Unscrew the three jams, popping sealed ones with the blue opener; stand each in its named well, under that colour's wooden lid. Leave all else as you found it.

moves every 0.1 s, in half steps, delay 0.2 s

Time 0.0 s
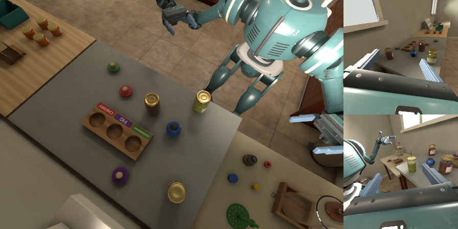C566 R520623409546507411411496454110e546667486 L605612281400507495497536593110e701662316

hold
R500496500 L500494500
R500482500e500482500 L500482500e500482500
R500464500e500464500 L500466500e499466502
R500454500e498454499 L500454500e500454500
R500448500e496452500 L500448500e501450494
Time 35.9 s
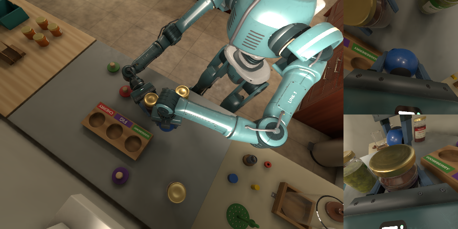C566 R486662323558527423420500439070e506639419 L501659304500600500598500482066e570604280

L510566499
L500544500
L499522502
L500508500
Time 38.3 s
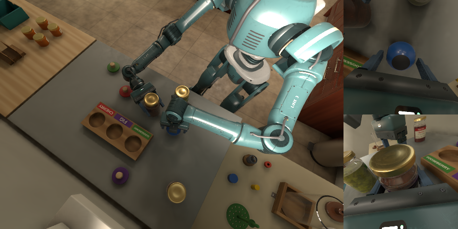C566 R487662323558527423420500439070e506639419 L507669303501600500598499478090e577608276

L481406521
L476410525
L468414530
L461424540500502500500
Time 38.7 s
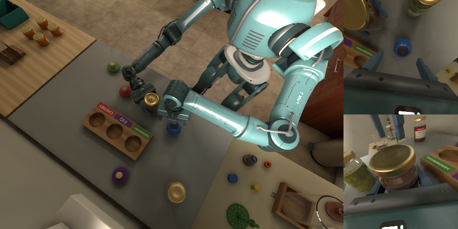C566 R487662323558527423420500439070e506639419 L504645306500600500598500478090e573599277

L451440552e447446548
L442458559e443450557
L438476563
L441492561
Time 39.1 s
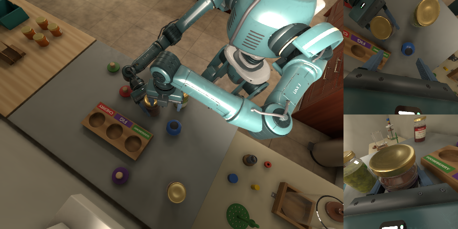C566 R487662323558527423420500439070e506640419 L496629315500600500597500478090e563589285

L454498547
L472500528
L488502512
hold
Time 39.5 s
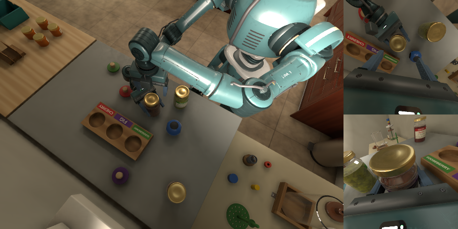C566 R487662323558527423420500439070e506639419 L485625327501600500597499478090e552585299

hold
hold
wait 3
L498516499
L498536499
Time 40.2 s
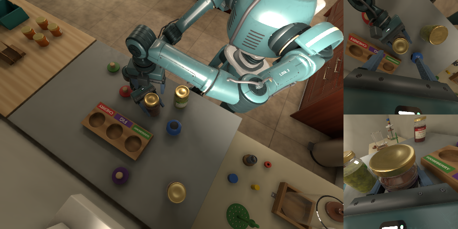C566 R487662323558527423420500439070e506639419 L482625329500600500597500478090e551585301

L499562497
L498580499
L498578499
L498566499
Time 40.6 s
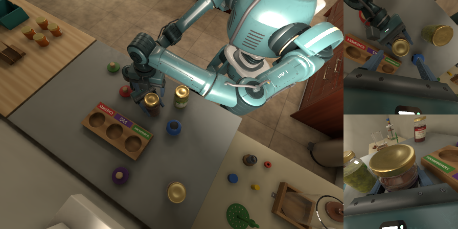C566 R487662323558527423420500439070e506639419 L482633329500600500597500478090e551588300

L498544499
L500526500
L500510500
L500504500
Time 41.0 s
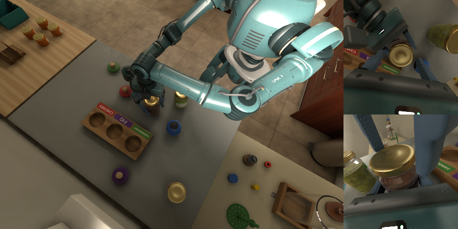C566 R487662323558527423420500439070e506639419 L482647329500600500597500478090e551596299

hold
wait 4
L500500500500500500465
hold
hold
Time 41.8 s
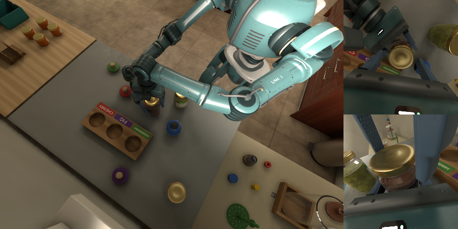C566 R487662323558527423420500439070e506639419 L482649329500600500597500478090e551596299

hold
hold
hold
L500500500500488500500
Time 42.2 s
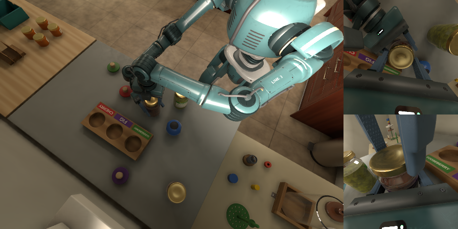C566 R487662323558527423420500439070e506639419 L482649329500600500597500478066e551596299

L500500500500470500500
L498500499500446500500
L498498499500420500500
L498498499500404500500
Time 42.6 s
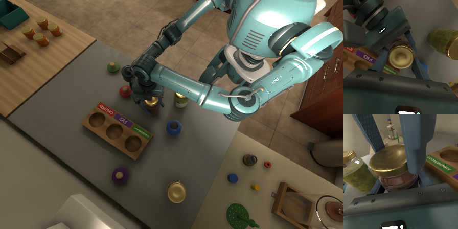C566 R487662323560527424421500438070e506638419 L482649329500600500600500492065e551596299

L498498499500396500500
L496498500500392500500
L496498500502392501500
L497500498502396501500
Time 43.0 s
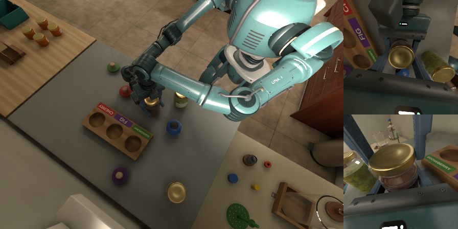C566 R487662323560526424422501438070e506638418 L482648329501600500582500557065e551597299

L495500497502402501500
L495500497502418501500
L495500497502438501500
L493496496501462503500
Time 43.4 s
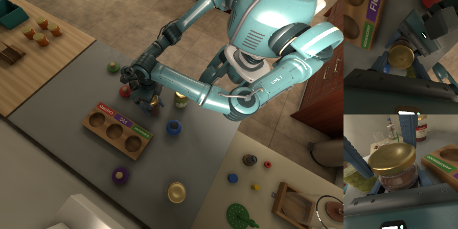C566 R487662323560527425421502438070e505638418 L483648329501600500532500595065e551597299

L496490495499484502500
L496488495
L498492496
L498498499500500500500
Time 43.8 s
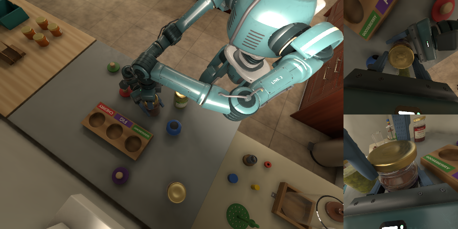C566 R486662323558527423420501439070e506639419 L482647329500600500501500600065e551597299

hold
hold
R500500500499500497526
hold
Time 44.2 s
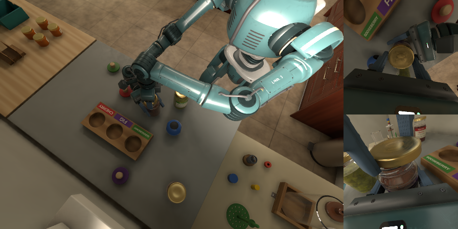C566 R487662323558527423420500439070e506639419 L482646329500600500501500600065e551596299

hold
hold
hold
hold
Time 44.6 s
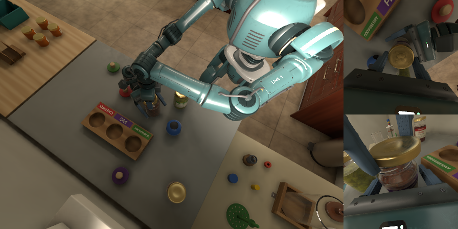C566 R487662323559526423420500439096e506639419 L482646329500600500501500600065e551596299

R499498502 L501490498
R497494505 L502474497
R492488509 L511466481500508500500
R490482513 L524472454500522500500
R489478515 L533482431500530500500
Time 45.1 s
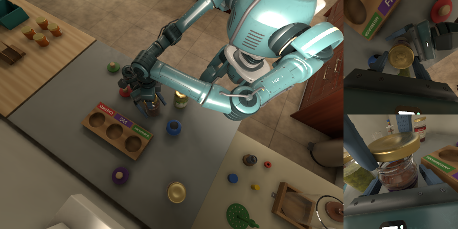C566 R486662324559526423420500439096e506639420 L482644329500600500501500600065e551595299

R488476516 L538492423500534500500
R485476517 L540500424500536500500
R486476515 L540504424501536498500
R489474515 L540510424501534498500
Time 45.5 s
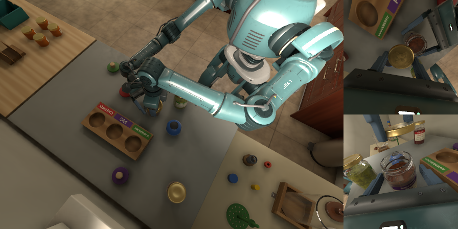C566 R484657327559526423420500439096e504638423 L489639315499600500522500598065e559593289

R489474515 L539518425500534500500
R489474515 L538530427498536499500
R490474513 L535542428498536499500
R488474512 L532556433500532500500
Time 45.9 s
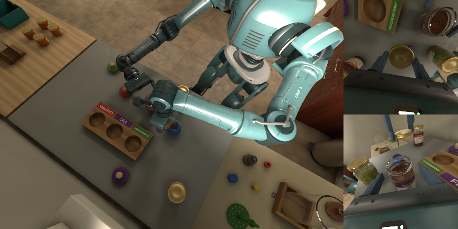C566 R481652330559526423420500439096e502637425 L497641299500600501547500588065e570595279

R490474513 L531572439500530500500
R490474513 L527582449500528500500
R490474513 L523586456500526500500
R490472513 L516586465500518500500
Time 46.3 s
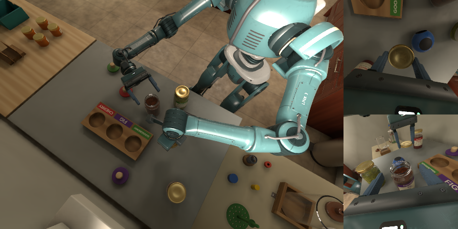C566 R479646333559526423420500439096e500635428 L505654284500600500568500573065e579600273

R490472513 L507578483500508500500
R491476511 L503560495
R493484508 L500532500499502502500
R498490503 L499514502
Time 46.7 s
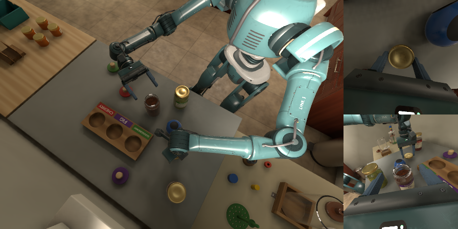C566 R477640336559526423420500439096e499633430 L509672277501600501577499564065e583607273

hold
R498502499
hold
hold
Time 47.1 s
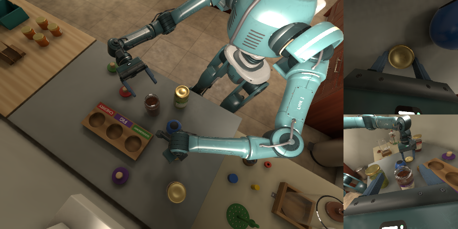C566 R476637337559526423421500439096e498632430 L509676277500600500578500563065e583609273

hold
hold
R498502496
hold
hold
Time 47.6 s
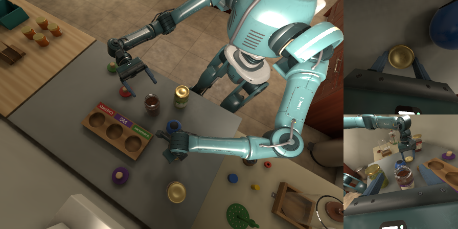C566 R476637337559526423421500439096e498632430 L509676277500600500578500563065e583609273

hold
L498502499
hold
hold
hold
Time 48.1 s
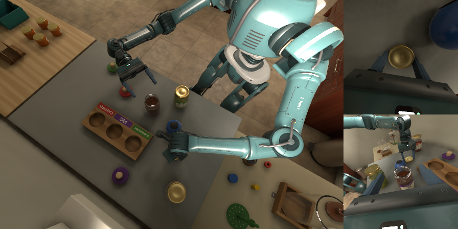C566 R476637337559526423421500439096e498632430 L509676277500600500578500563065e583609273

L500500500
hold
R500500500
hold
L500500500500500500521
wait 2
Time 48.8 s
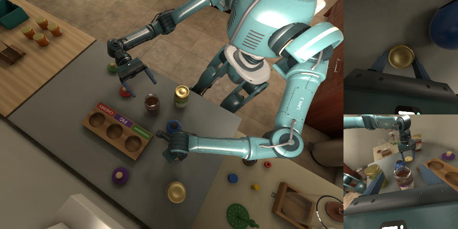C566 R476637337559526423421500439096e498632430 L509676277500600500578500563065e583609273

hold
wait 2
L500498500
L500486500
R500498500 L496470502503498502500
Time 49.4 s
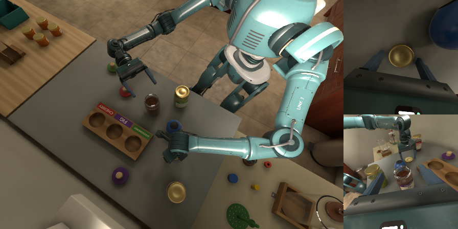C566 R476637337559526423421500439096e498632430 L509676277500600500578500563086e583609273

R500496500 L485454505509494512500
R500496500 L476448509516492521500
R500496500 L472454509518490524500
R500496500 L467464509520490525500
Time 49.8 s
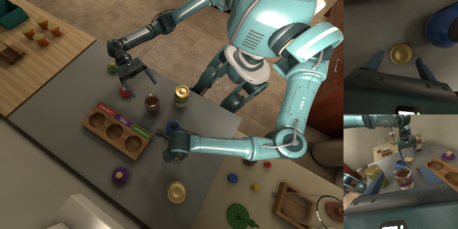C566 R476637337559526423421500439096e498632430 L508671277498600502577500564086e584607272

R500496500 L466470510522490526500
R500496500 L469472510522488526500
R500496500 L469472510519488527500
R500496500 L467470509519490527500
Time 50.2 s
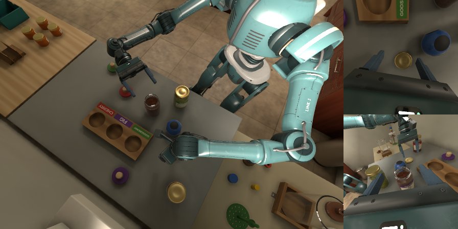C566 R476636337559526423421500439096e498632430 L500661279476596517571505570086e589607270

R500496500 L467470509522490526500
R500496500 L470470508522490526500
R500496500 L470468508519490527500
R500496500 L470468508519490527500
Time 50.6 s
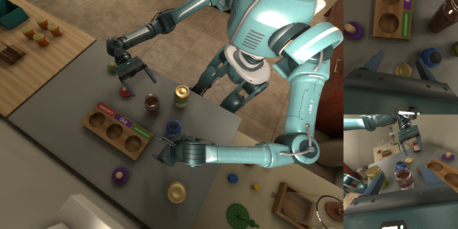C566 R476635337559526423421500439096e497632430 L493654281456585528563508577086e593609269

R500496500 L468468507521488528500
R500496500 L468468507522488526500
R500496500 L468466507522490526500
R500496500 L470466508519490527500
